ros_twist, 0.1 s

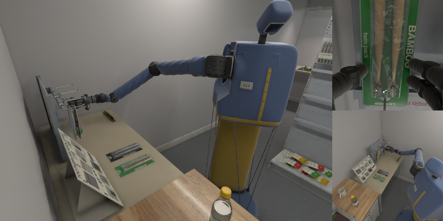R 238 -1273 1037, 79 -61 6, 61 79 2, 64, tips 0 -44 176, 15 43 178, -15 43 178. Base. Camera 1246 -245 1582, -87 -23 -43, -26 96 2

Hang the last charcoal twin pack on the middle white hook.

twist: {linear: {x: -0.142, y: 0.111, z: 0.004}, angular: {x: 0.05, y: 0.07, z: 0.00}}
gripper: {position: 0.065}
thumb: {thumb_x: 0.000, thumb_y: 0.000, thumb_z: 0.000}
index: {index_x: 0.000, index_y: 0.000, index_z: 0.000}
middle: {middle_x: 0.000, middle_y: 0.000, middle_z: 0.000}
cmd_vel: {linear: {x: 0.000, y: 0.000}, angular: {z: 0.00}}
